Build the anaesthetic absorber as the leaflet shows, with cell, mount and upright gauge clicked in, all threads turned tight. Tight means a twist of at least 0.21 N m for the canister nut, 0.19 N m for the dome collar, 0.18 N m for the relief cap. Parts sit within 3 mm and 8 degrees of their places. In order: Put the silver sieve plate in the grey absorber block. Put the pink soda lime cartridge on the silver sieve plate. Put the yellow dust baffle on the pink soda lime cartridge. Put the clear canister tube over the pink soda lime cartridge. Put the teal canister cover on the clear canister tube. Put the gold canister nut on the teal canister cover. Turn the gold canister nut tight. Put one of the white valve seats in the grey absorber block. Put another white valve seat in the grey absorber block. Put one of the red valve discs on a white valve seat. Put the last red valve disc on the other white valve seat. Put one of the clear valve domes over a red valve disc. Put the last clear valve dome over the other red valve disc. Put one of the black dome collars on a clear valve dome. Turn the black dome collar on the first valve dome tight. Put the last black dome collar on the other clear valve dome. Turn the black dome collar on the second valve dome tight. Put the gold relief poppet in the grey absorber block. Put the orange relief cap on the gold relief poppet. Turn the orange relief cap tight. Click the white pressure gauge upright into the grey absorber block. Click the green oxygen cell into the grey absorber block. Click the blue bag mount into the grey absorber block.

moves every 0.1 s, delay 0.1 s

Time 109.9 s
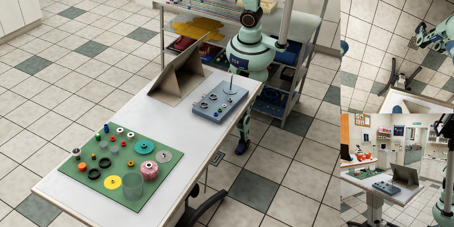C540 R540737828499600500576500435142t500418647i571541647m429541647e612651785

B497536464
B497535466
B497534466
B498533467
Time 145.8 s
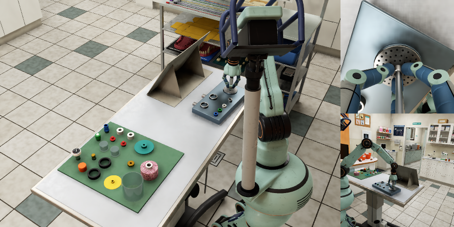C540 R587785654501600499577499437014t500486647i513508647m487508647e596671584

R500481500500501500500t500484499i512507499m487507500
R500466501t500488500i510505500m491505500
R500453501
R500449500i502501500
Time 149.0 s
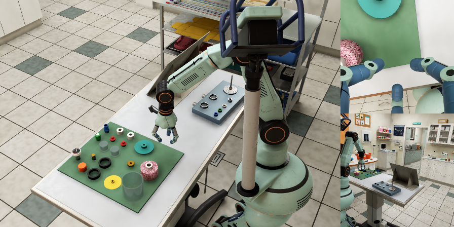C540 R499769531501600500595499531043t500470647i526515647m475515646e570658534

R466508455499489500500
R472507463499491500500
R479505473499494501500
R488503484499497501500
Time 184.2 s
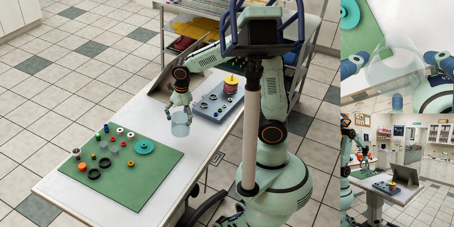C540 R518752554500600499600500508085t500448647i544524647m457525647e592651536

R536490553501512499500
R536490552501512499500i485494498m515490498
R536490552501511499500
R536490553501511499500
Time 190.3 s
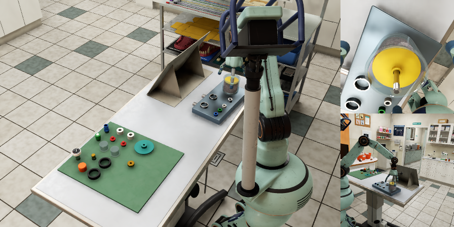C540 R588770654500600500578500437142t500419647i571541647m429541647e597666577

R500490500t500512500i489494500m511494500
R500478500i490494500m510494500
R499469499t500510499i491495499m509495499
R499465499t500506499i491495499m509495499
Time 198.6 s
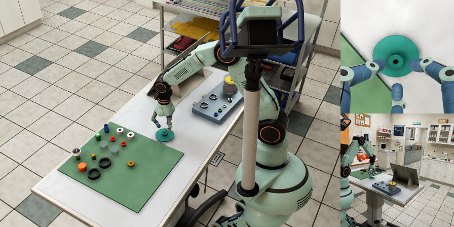C540 R497784570500600500600500496040t500472647i524514647m476514647e561666549

hold
R500500501
hold
hold
R501512501
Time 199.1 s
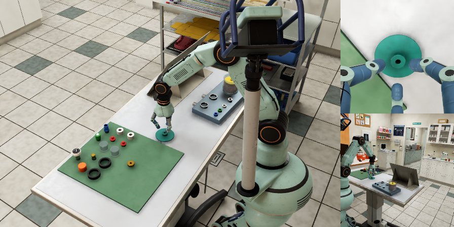C540 R497784570500600500600500496040t500472647i524514647m476514647e561666549

R501523501
R500524501
R500518501
R501510500
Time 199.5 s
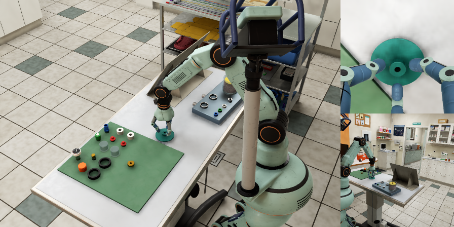C540 R497792571500600500600500496040t500472647i524514647m476514647e557669550

hold
hold
R500500500
Rt500506500i496498500m504497500
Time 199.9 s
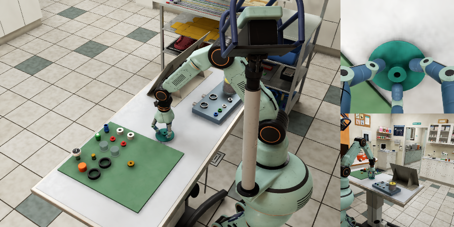C540 R497794571500600500600500496040t500472647i524514647m476514647e556670551

hold
Rt500506500i496498500m504497500
Rt500506500i496498500m505498500
Rt500506500i496498500m505498500
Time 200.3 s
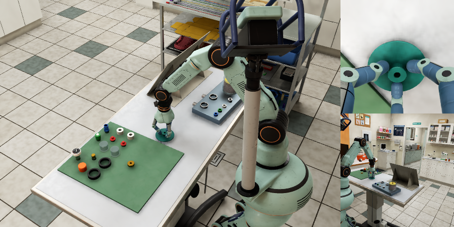C540 R497794571500600500600500496030t500479647i521512647m480511647e556670551

Rt500506500i496498500m505498500
Rt500501499i496498500m500500499
Rt500504498i497498499m505497498
Rt500509495i491494495m511493494
Rt500512495i489493494m514491494
R500498500
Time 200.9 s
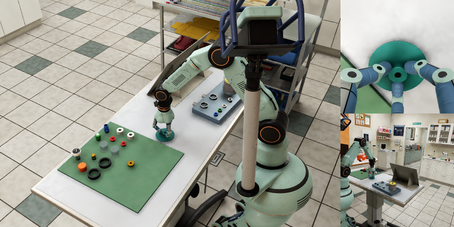C540 R497794571500600500600500496023t500482647i517510647m482511647e556670551

R500489500t500510496m512492494
R502479502
R509472509
R519470517t500511495i488493494m513492493
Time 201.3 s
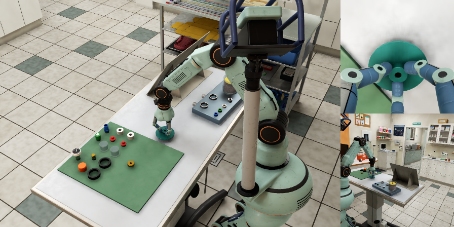C540 R497790571500600500600500496022t500483647i517510646m483510647e559668550

R530473527499504499500t500512495i487493493m514491492
R539476536499509499500t500513494i485492492m516490491
R543480540500511500500t500514493i484491491
R544483540501511500500m517489491
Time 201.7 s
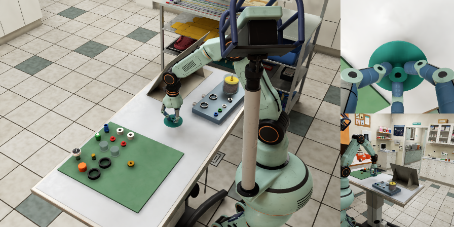C540 R509778582500600499599500490022t500483647i517510646m483510647e571661551

R544484540500511499500
R544484541500510499500
R544484541500509499500
R544484541501509499500
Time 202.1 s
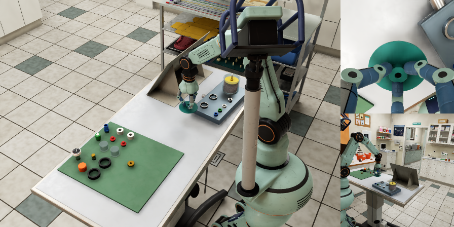C540 R528771599499600499597501474021t500483646i517510646m483510647e582657553

R544484541501509499500
R544484541500509499500
R544484541500509499500
R544484541501509499500
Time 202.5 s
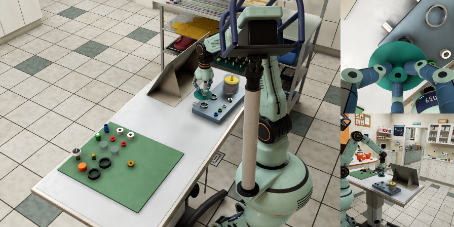C540 R548763617499600499592501461021t500483646i517510646m483510647e589656555

R544484541501509499500
R544484542500509499500
R544484542500511499500
R543485540501513499500
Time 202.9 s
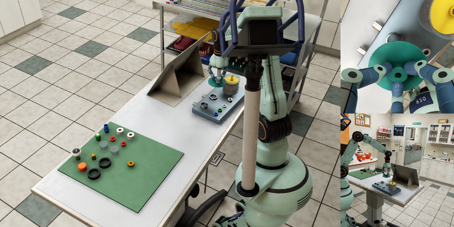C540 R567756635499600499586501449021t500483646i517510646m483510647e593657560

R538489536501510499500
R534494531500506499500
R523503522
R513508513
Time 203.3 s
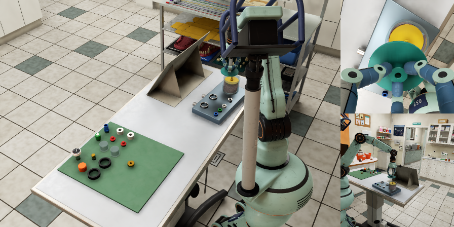C540 R584751650499600499578500437021t500483646i517510646m483510647e597661569

R505506505
hold
hold
R500500500
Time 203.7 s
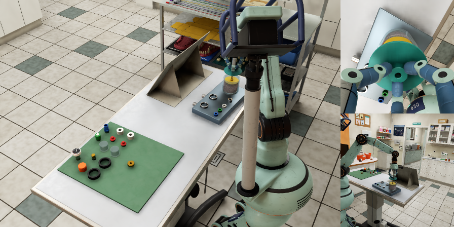C540 R587754654500600499578500437021t500483646i517510646m483510647e598662572

R500501500
R500503499
R499504499
R499505500
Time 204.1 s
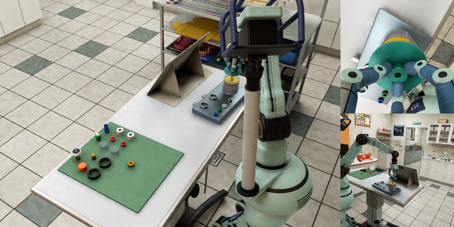C540 R587754654500600500578500437021t500483646i517510646m483510647e598662572

R500505500
R500505500
R500505500
R500505500
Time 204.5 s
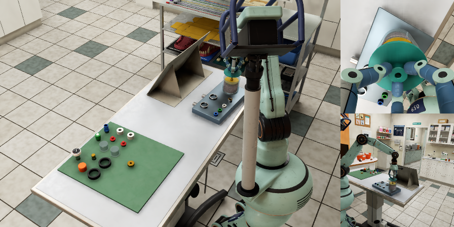C540 R587757654500600500578500437021t500483646i517510646m483510647e598663573

R500505500t500513494m517489490
R500506500
R500506500
R500505500
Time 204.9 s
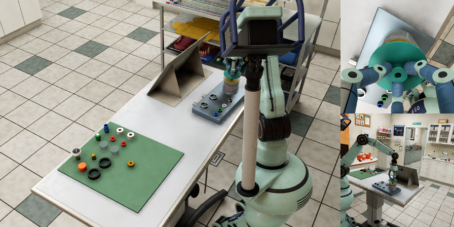C540 R587759654500600500578500437021t500483647i517510646m483510647e597663574

R500505500
R500505500
R500506500
R500505500
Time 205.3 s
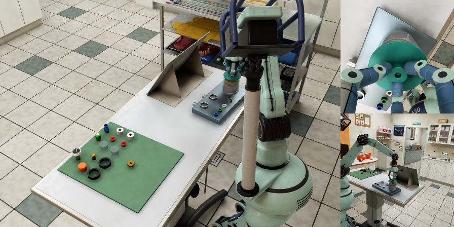C540 R587761654500600500578500437021t500483647i517510646m483510647e597664575

R500505500
R500505500
R500505500
R500505499
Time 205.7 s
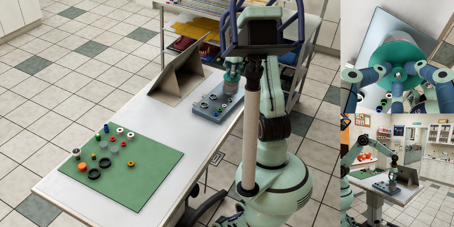C540 R587764654500600500578500437021t500483647i517510646m483510647e597664575

R500505499
hold
R500500500
hold
